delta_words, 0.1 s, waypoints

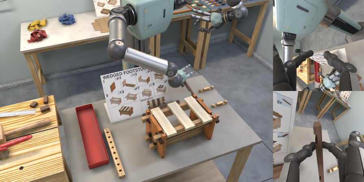R 238 927 1215, 26 50 82, 80 -59 10, 9, tips 0 -13 144, 23 83 143, 0 13 146, -23 78 145. L 339 664 1338, -79 48 38, 54 84 4, 24, tips 0 22 144, 23 -101 130, 0 -20 146, -23 -99 133. Base. Camera 1995, -2 65 76, 100 3 0

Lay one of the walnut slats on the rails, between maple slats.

R left 1 up 16 away 5 tipnear 2 ccw 8 tipright 6 close 9t500528484i500505496m500459471r500500500 L left 5 down 5 away 6 ccw 1 open 1t500499500i500498498m500501500r500496497 B500500500
